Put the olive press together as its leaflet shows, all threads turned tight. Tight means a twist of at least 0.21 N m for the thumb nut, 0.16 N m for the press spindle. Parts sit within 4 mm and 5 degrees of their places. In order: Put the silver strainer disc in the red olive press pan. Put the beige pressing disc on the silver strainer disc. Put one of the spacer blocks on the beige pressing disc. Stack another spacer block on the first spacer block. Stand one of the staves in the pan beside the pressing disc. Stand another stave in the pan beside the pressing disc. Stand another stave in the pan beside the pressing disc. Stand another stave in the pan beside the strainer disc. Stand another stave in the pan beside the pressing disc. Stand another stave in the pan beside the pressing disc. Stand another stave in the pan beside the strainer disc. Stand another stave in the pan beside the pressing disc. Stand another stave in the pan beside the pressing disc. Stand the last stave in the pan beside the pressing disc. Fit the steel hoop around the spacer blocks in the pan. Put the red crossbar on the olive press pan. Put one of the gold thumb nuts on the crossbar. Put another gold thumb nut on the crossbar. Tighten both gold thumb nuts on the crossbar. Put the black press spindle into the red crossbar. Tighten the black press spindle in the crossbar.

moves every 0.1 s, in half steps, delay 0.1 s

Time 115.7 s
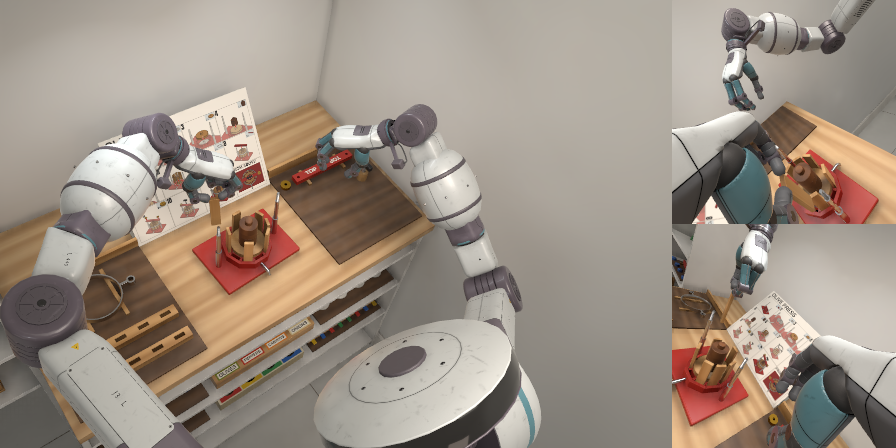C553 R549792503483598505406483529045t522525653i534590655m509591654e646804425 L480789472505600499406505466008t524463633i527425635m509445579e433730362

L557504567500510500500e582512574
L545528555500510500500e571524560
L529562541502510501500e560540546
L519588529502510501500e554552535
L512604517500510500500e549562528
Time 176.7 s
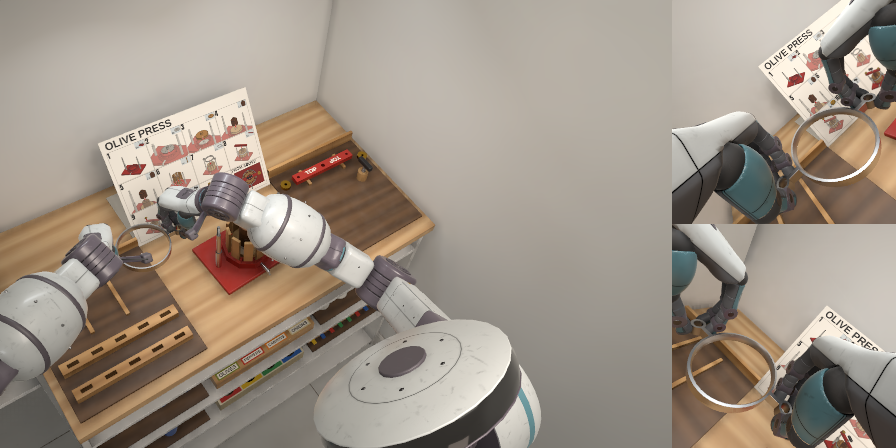C553 R460811462494600503419494558011t522540653i533572654m509572654e587809432 L424810433498600505541505409010t522459653i534427655m509429654e398733301

R581444548498498499500 L587446546e518474569
R584448547 L589448545500498500500e521476572
R588454548500498500500 L593452546e526476576
R590460547500498500500 L596460545e528480580
R593468551500498500500 L597466548499500502500e534482583
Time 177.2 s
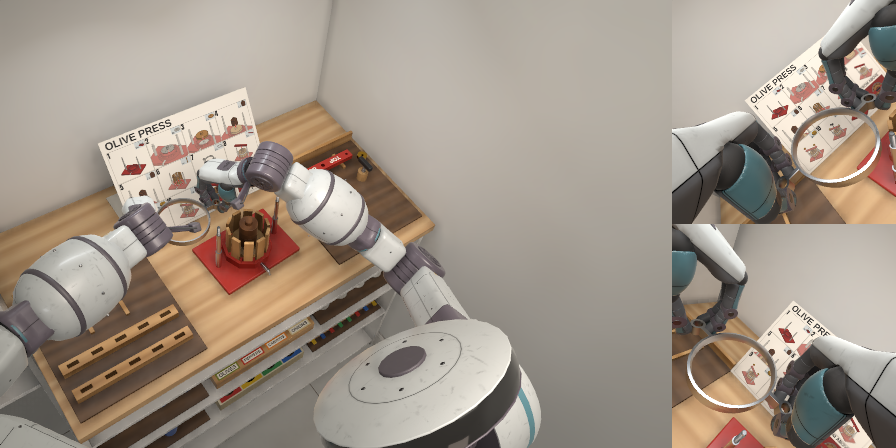C553 R481798474494600503418494557011t522540653i533572654m509572654e604803437 L446798444498600505543505410010t522459653i534427655m509429654e404727319

R594478549 L599476549500498500500e538486587
R596488550498498499500 L600488550500498500500e543492587
R594496549498496499500 L599498547e546498586
R583508544 L589510542500500500500e545504577
R568522534500498500500 L572522534e539512563
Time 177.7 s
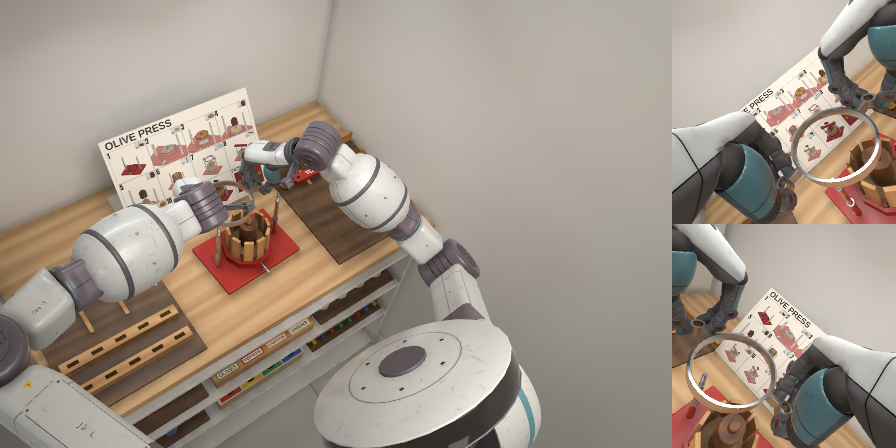C553 R506794486494600503417494555011t522540653i533572654m509571654e624799437 L471793456497600504544505410010t522459653i534427655m509429654e415726340

R543536522 L546536520500500500500e527522541
R521542512 L523542511e515524525
R505528503 L507530503
Rt501520494i499491497m499492497
R498498499
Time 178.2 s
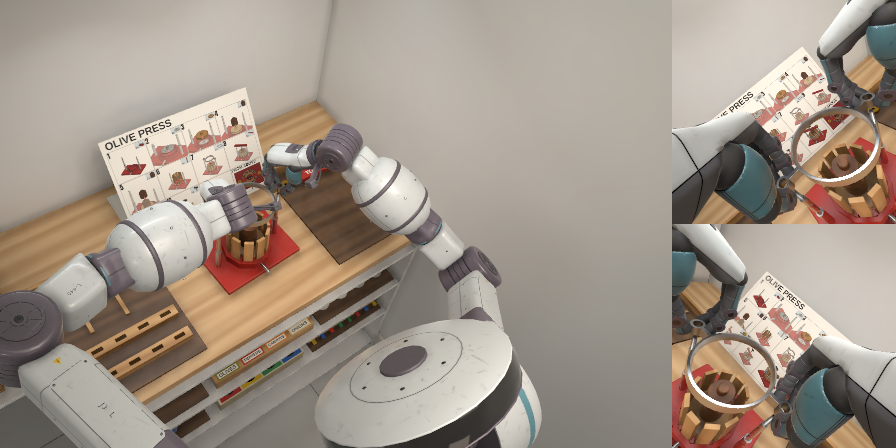C553 R514802490494600502417494555011t522540653i533572654m509572654e631801434 L479802459497600504545505411010t522459653i534427655m509429654e419730347

L503498499500500500500
hold
L502504501
R499510497 L499512502500502500500
R502520496500502500500 L499522502501504498500
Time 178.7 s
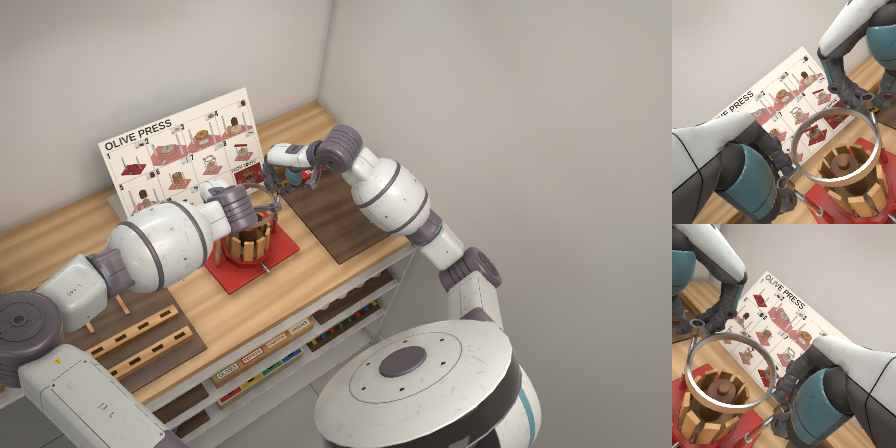C553 R514802491494600503417494555011t522540653i534572654m509572654e632801434 L480802459497600504545505411010t522459653i534427655m509429654e419730347

R502530496 L500530500
R499534497 L500532500
R499538497 L502538501e503518504
R501542498 L502542501e505518504
R500538500 L502536501
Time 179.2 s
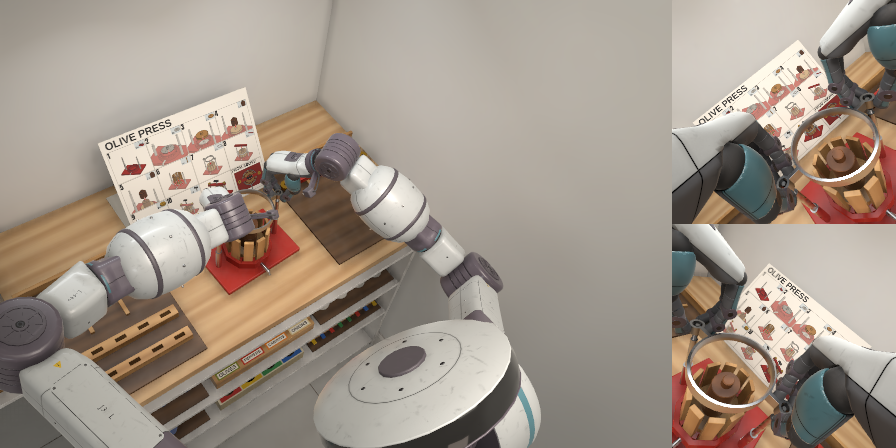C553 R514810490495600503417494556011t522540653i534572655m509572654e634804431 L479810460498600504544505410011t522459653i534427655m509429654e419736347

R498528499500500500500 L502526501
L500514500
R499506497
hold
hold
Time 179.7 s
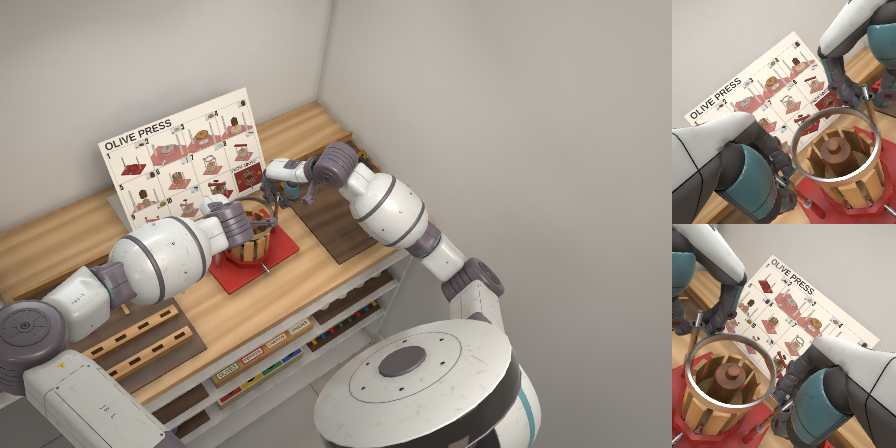C553 R514815490495600503417494556011t522540653i534572655m509572654e634805429 L479815460498600505544505410010t522459653i534427655m509429654e419738347

R500520500 L502518501
R497538501 L502536501499500502500
R498548499 L502546501
R498540499500498500500 L502538501e505518504
R498540499 L500538500e505516504
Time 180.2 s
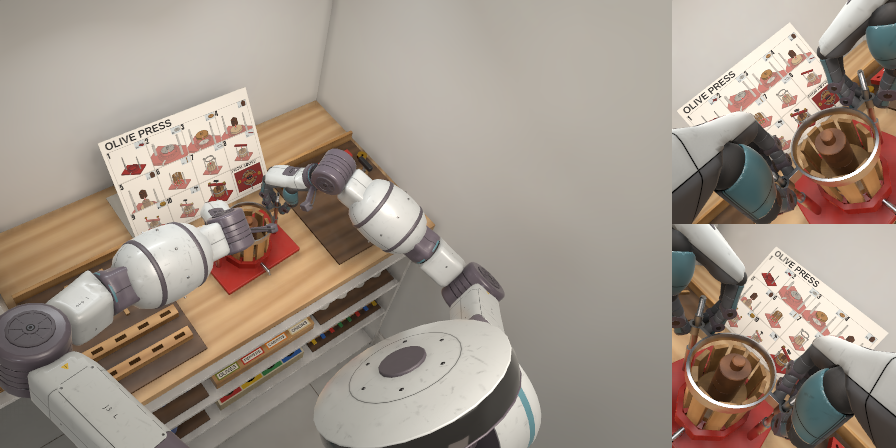C553 R514824490495600502417494556011t522540653i534572655m509572654e635808427 L479823460497600504544505410011t522459653i534427655m509429654e420743348

R498542499 L501542498e505520504
R501542498 L500540500e505524503
R501534498t501515495i498492497m499494497 L502532501t500484495i498509497m500505498e504520502
R500518500t500505499i499497499m500498499 L502518501t500495499i499503499m500502499e502510501
R499510497t500499500i500501500m500501500 L501510498t500501500i500499500m500499500
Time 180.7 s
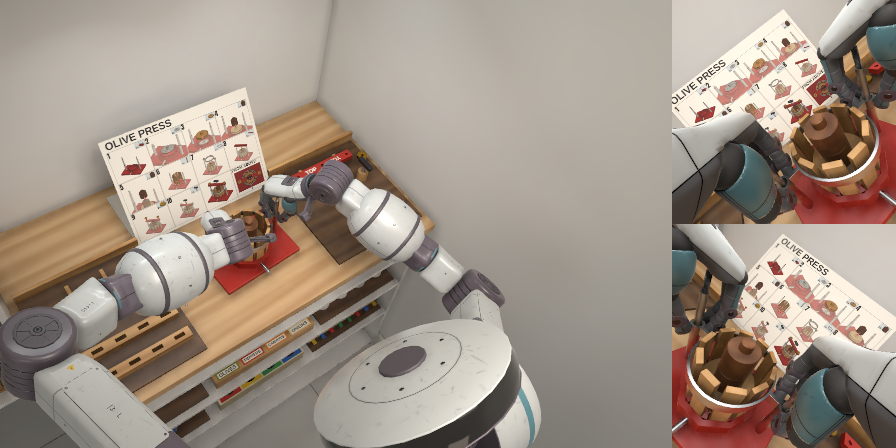C553 R514832490494600503417494556011t522540653i534572654m509572654e636811424 L479832460497600504544505410011t522459653i533427655m509428654e421747348

L500504500
Ri500501500m500501500 Lt500501500i500499500m500499500
Rt500500499i500501500m500501500 Lm500499500
Rt500498500i500503500m500503500 Lt500502500i500497500m500497500
Rt500493500i500509500m500509500 Lt500506500i500493500m500491500
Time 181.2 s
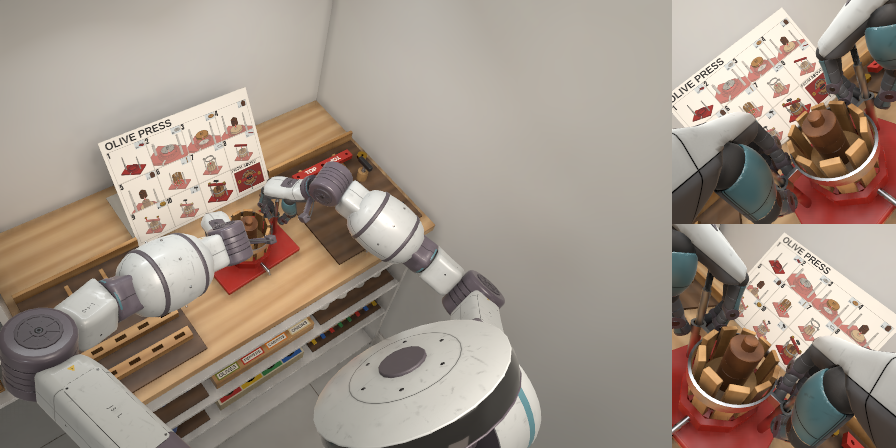C553 R514833490495600502417494555016t521538653i534575655m509574654e636811424 L480832460497600504544505410016t521462654i534425655m509426654e421747348

Rt500489500i500511500m500514500 Lt500511500i500490500m500487500
Rt500492500m500510500 Lt500508500
Rt500497500 Lt500504500m500495500
Rt500501500
R502498501m500499500 L500498500t500499500
R502496501m500499500 L500494500
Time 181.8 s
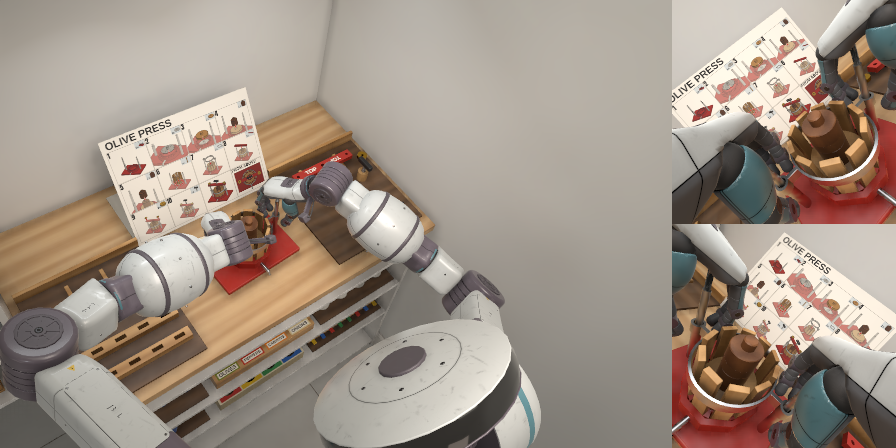C553 R514833490495600502417494555036t521529653i534586655m509586654e636811424 L479832460497600504544505410036t521471654i534415655m509414654e421747348

R501480503m500499500 L501474498
R502458505500502500500m500501500 L499448497502504501500
R509446518500504500500m500501500 L499418497504510502500e485448484
R520454536500506500500 L495398496504514500500e480434477
R533468562500510500500 L497386492504518500500e475432468
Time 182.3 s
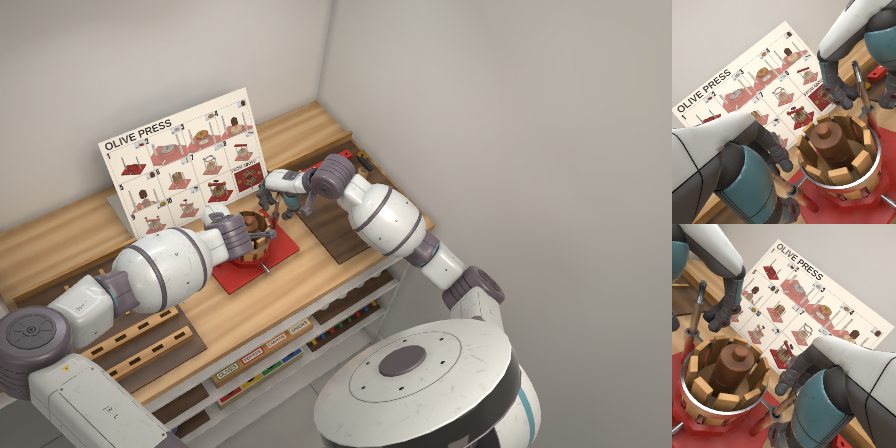C553 R515824493495600503418494557036t521530653i534586655m509586654e635807427 L479820459497600506540507408035t521470654i534415655m509414654e418738345

R541482581500512500500 L493388488504520502500e474436461
R547494593500512500500 L484398482505520503500e472442451
R549502597502512501500 L474412470504518500500e467452440
R550510595502514501500 L461440451504518500500e459470423
R548516594502514501500 L446464432504518500500e451484402
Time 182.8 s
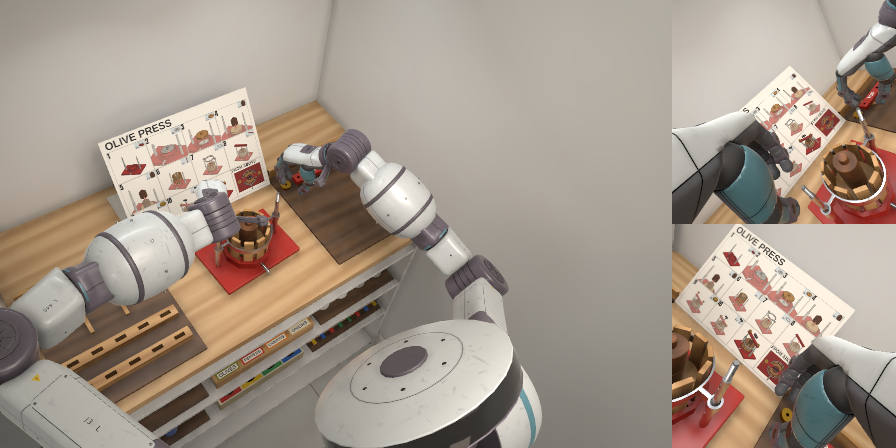C553 R527822515495600503424494565036t521530653i534586655m509587654e636802431 L476794454497599511524512404035t521470654i534415655m509414654e410725332

R547518593502512501500 L435484418504518500500e449496383
R547524593503512499500 L428502413505518498500e452506373
R547530591503512499500 L436512421504518500500e463510383
R547534591503514499500 L449512436503514499500e475510404
R544540585503514499500 L468506460503510499500e487504439
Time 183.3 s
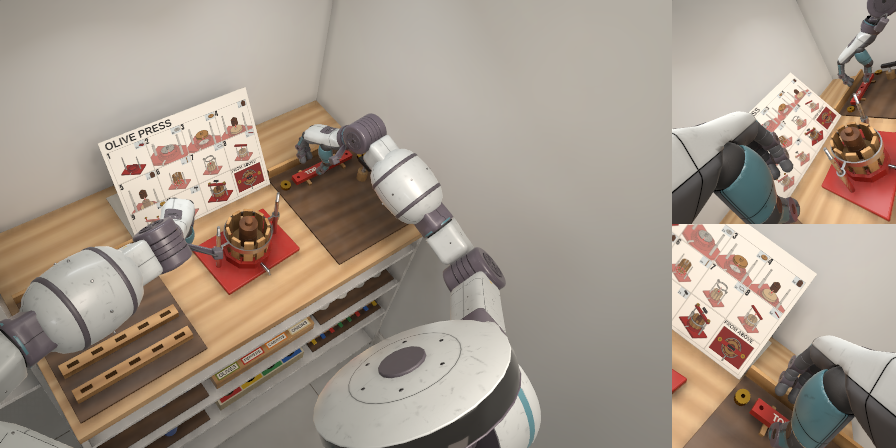C553 R540828538495600504432494573036t521530653i534586655m509587654e632799435 L460792434499599517508517402035t521470654i534415655m509414654e399726303

R538550573503512499500 Le493502472
R526558552503508499500 L496504498498500499500
R512554530503506499500
R504540511
R500520500
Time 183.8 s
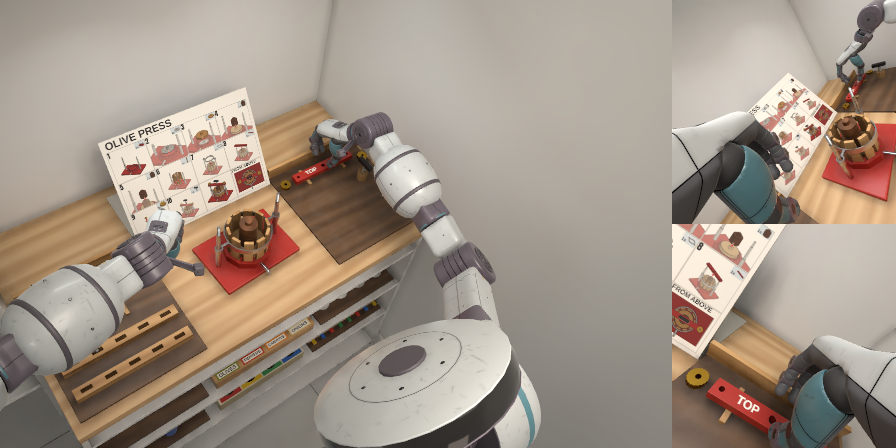C553 R547840553495600504438494578036t521530653i534586655m509587654e627800436 L457792431500598517505517402035t521470654i534415655m509414654e398726299

hold
hold
hold
hold
hold
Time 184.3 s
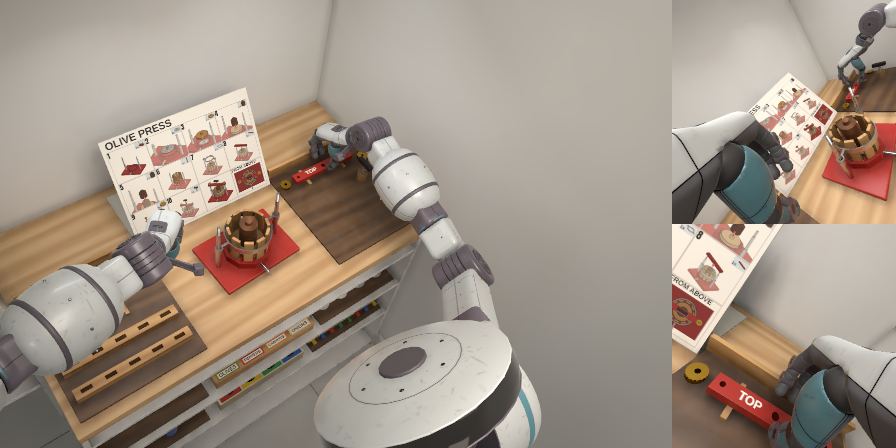C553 R547842553496600505438493578036t521530653i534586655m509587654e627800435 L457792431500598517505517402035t521470654i534415655m509414654e398726299

R499500502 L499500502
hold
hold
R500504500i500499500
R501514498t500503500i500496500m500496500
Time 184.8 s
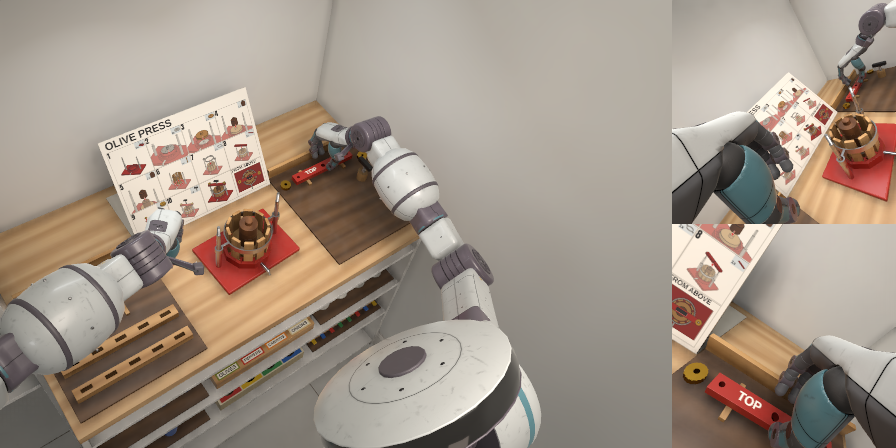C553 R547842553496600505438493578036t521530653i534586655m509587654e627800436 L457792431500598517505517402035t521470654i534415655m509414654e398726300

R501526498499502502500t500504500i500495500m500495500
R501532498t500504500i500495500m500495500
R500530500t500503500i500495500m500495500
R500518500t500503500i500495500m500495500
R500510500t500498500i499500500m500495500
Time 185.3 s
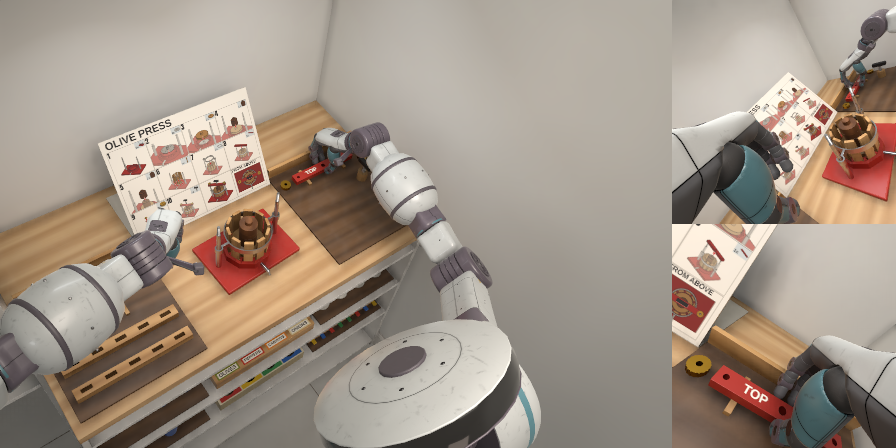C553 R547848553495600505439493579026t522534653i534580655m509580655e626802434 L457792431500598517505517402035t521470654i534415655m509414654e398726300

Rt500504499i499497499m500498499
Rt501516496i498492497m500494497
Rt503527492i498487496m499490495
Rt503528491i498486496m499488495
Rt503528491i498485496m499487495
hold
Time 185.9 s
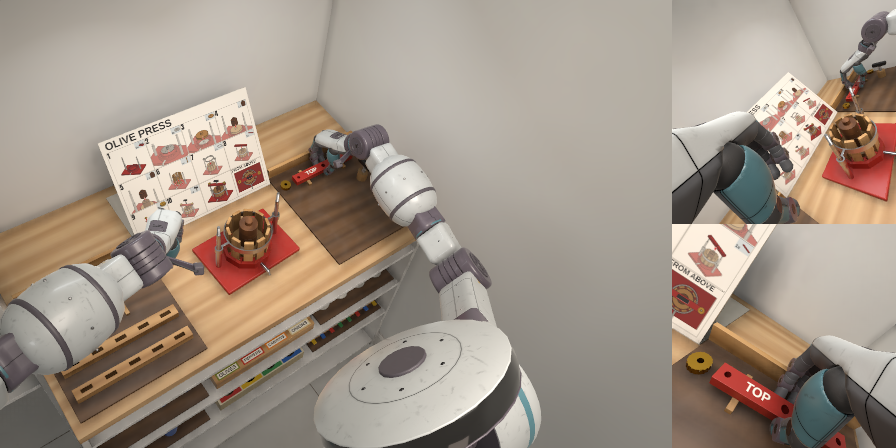C553 R547848553495600505439493579022t521535653i533578655m509578654e626803434 L457792431500598517505517402035t521470654i534415655m509414654e398726300

R500496500
R499474497
R496448494
R484420477502498501500
R471410453
R460418430500498500500
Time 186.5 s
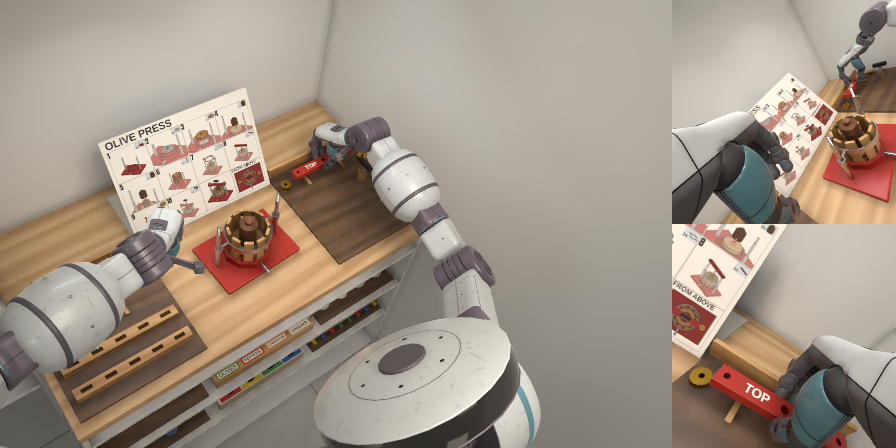C553 R544836548495600506438492578022t521535653i533578655m509578654e630801435 L457792432500599517505517402035t521470654i534415655m509414654e398726300

R454426420
R445434414498498499500
R444436413498496499500
R444438413
R444438413
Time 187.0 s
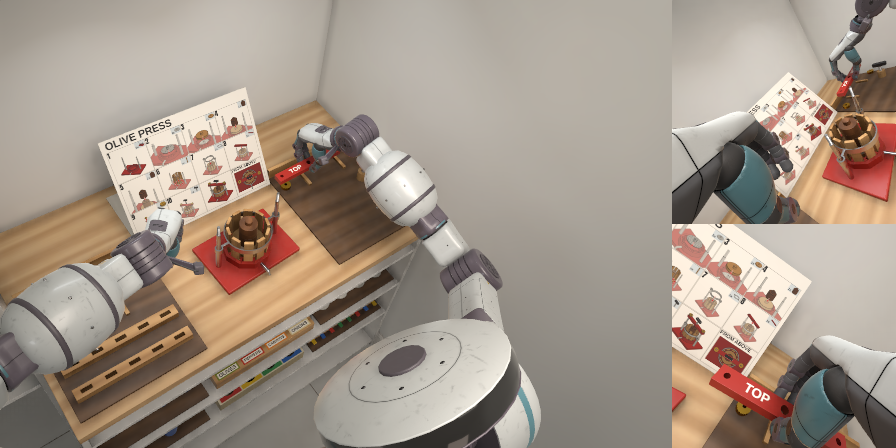C553 R531819527495600506437493577022t521535653i533578655m509578654e632802433 L457792432500599517505517402035t521470654i534415655m509414654e398726300

R441440410500498500500 L501500498
R441442410500496500500
R441444410
R443444411497498501500
R441446410497498501500
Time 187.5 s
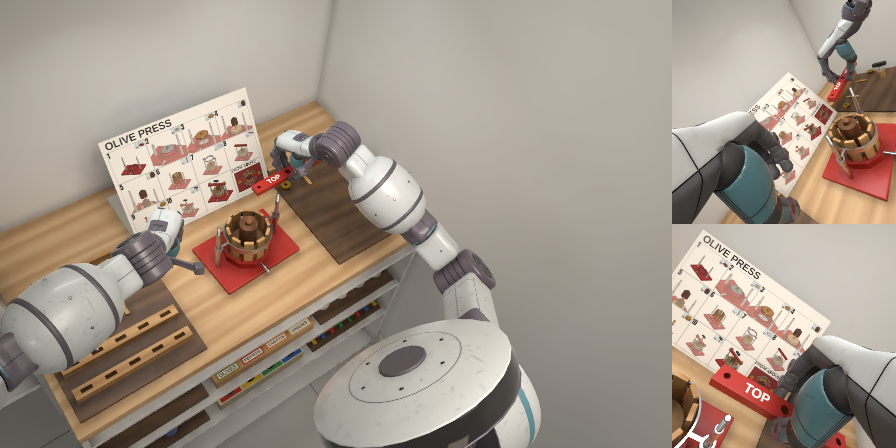C553 R516805504495600506435492576022t521535653i533578655m509578654e627803434 L457792431500599517505517402035t521470654i534415655m509414654e398726300

R439448409498496499500
R440454407
R442462408
R449484416498498499500
R457504431
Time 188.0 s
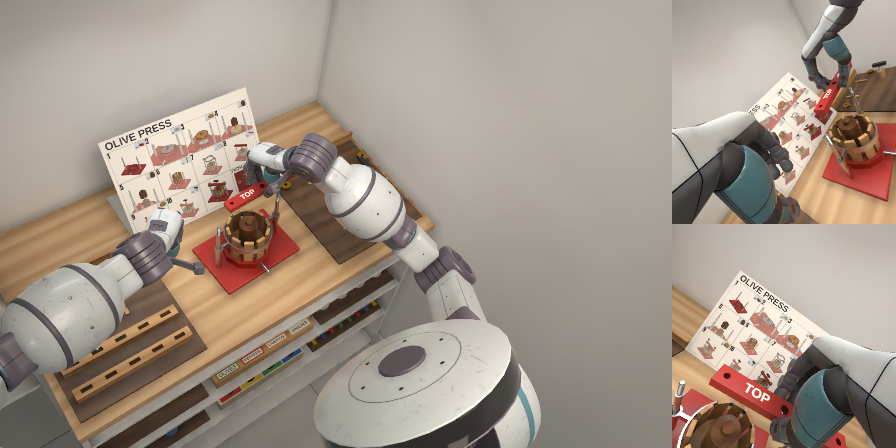C553 R500796481495600505434493575022t521535653i533578655m509578654e615805435 L457792431500599517505517402035t521470654i534415655m509414654e398726300

R474526457
R487536476
R497526492
hold
hold
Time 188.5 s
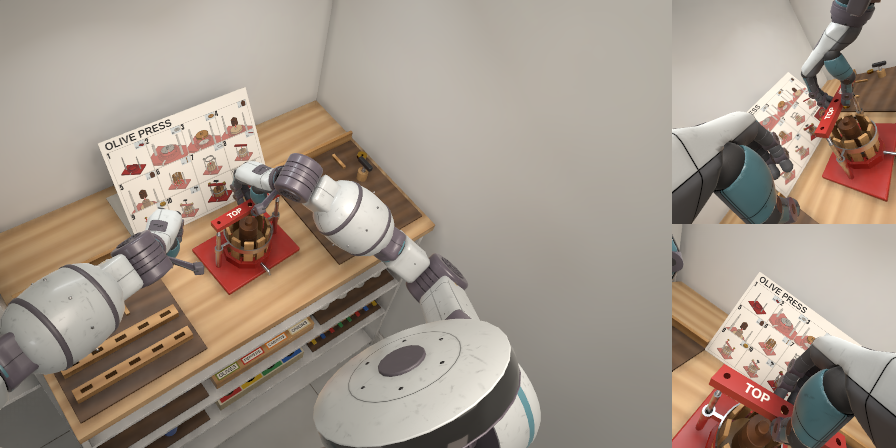C553 R497803475495600505434493574022t521535653i533578655m509578654e613809432 L457792432500599517505517402035t521470654i534415655m509414654e398726300

hold
hold
hold
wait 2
R501494498
hold
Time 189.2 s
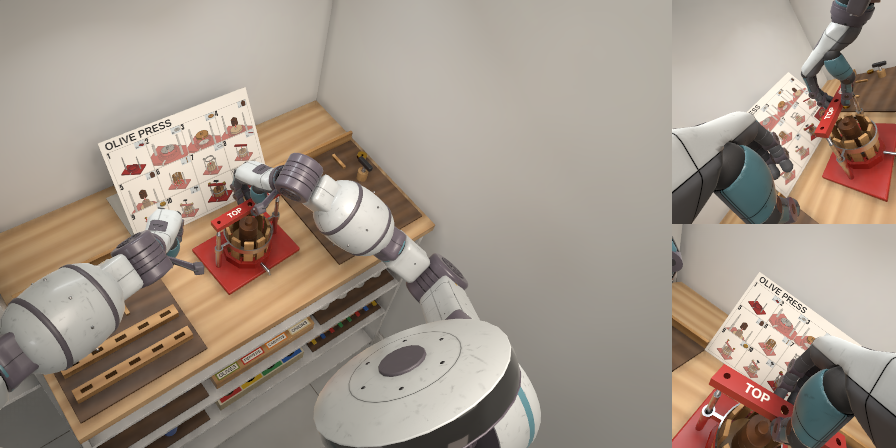C553 R497802475495600505434493574022t521535653i533578655m509578654e613809432 L457792432500599517505517402035t521470654i534415655m509414654e398726300

hold
hold
R500502500499500502500
R501508503498500504500
R502510501498500504500
R500508500
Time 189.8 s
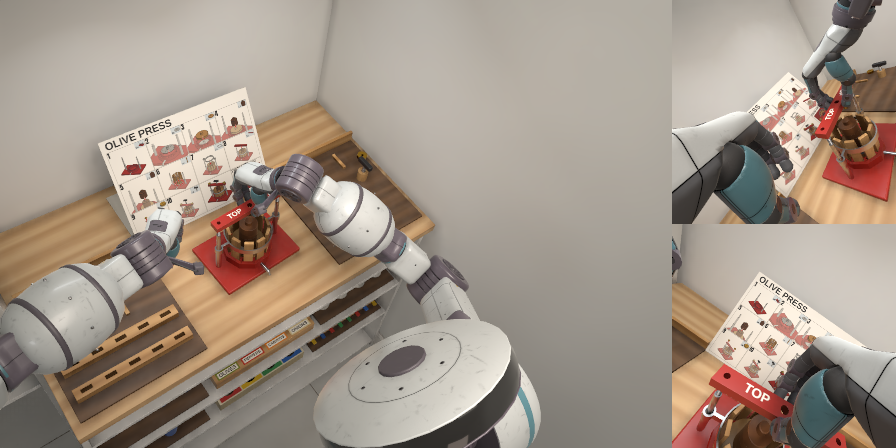C553 R497804475493600504434493574022t521535653i533578655m509578654e614810431 L457792431500599517505517402035t521470654i534415655m509414654e398726300

R500508500
R501508498
R501502498
hold
hold
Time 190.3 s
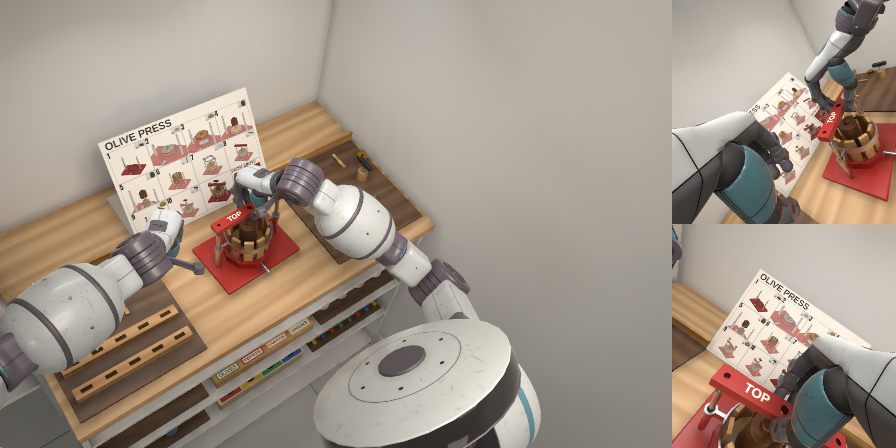C553 R496806475493600504434493575022t521535653i533578655m509578654e615811431 L457792431500599517505517402035t521470654i534415655m509414654e398726300

hold
R500510500
R500524500
R501528498t502528491i499486495m499488495
R501524498t501521494i499490497m499491497
R501514498t500507498i500497499m500497499
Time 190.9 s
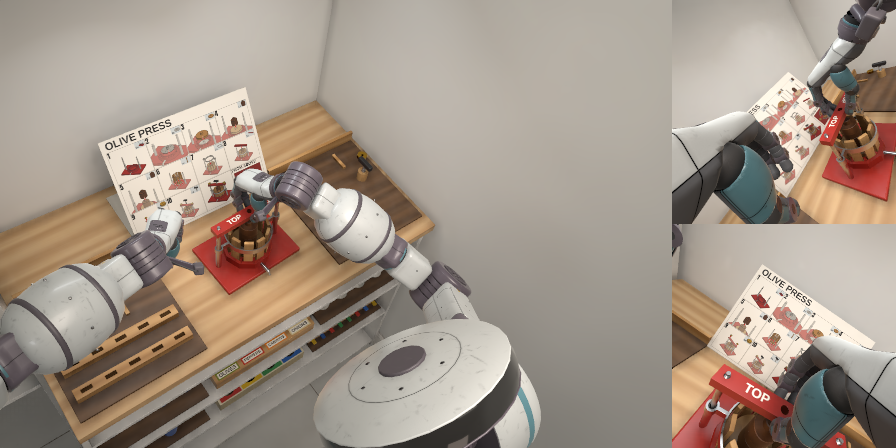C553 R496811475493600504434493575022t521535653i534577655m509578654e616813429 L457792432500599517505517402035t521470654i534415655m509414654e398726300

R501506498t500499500i499500500m500500499
Ri499501500m500501500
Rt500499500
R500500500i500501500m500501500
Rt500497500i500502500m500502500
Rt500493500i500509499m500507499
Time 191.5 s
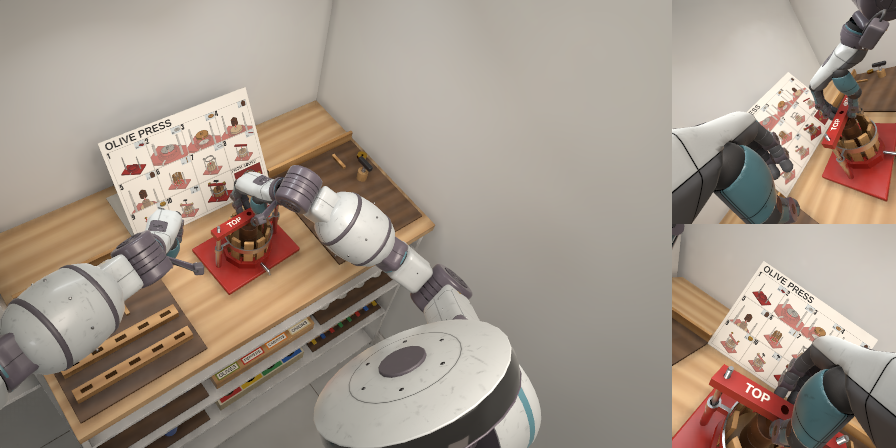C553 R496813475493600504434493575027t521533653i533580655m509581655e617813428 L457793431500599517505517402035t521470654i534415655m509414654e398726300

Rt500490500i500511500m500510500
R500500500t500494500i500508500m500508500
Rt500498500
hold
R500496500i501500500
R500494500
